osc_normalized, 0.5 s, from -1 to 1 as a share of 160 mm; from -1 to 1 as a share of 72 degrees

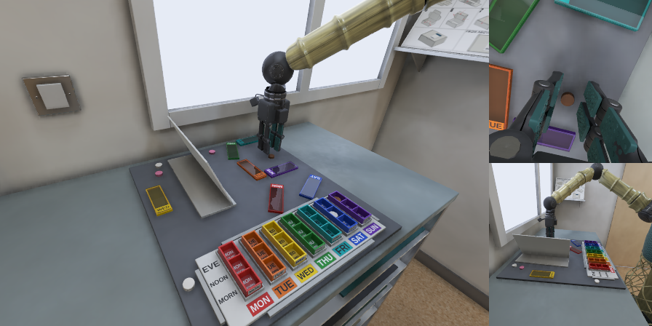R 800 -348 49, 0 0 -100, -31 -95 0, 30. Base. Camera 447 229 398, 52 -67 -53, -77 -64 4

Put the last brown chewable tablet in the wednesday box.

[0.002, -0.004, -0.060, 0.000, 0.000, 0.000, 0.46, 0.000, 0.000, 0.000]
